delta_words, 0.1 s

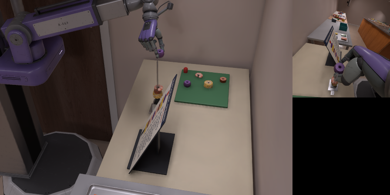R 34 726 1197, 37 91 -20, -48 0 -88, 15, tips 15 20 122, 15 67 123, 7 33 70, -8 29 65, -17 31 57. Base. Camera 1030, -2 63 78, 100 3 0

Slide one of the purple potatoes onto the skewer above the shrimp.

R left 9 near 7 cw 1 close 15t501514497i501488498m500500500r500499500l500500501 B500500500
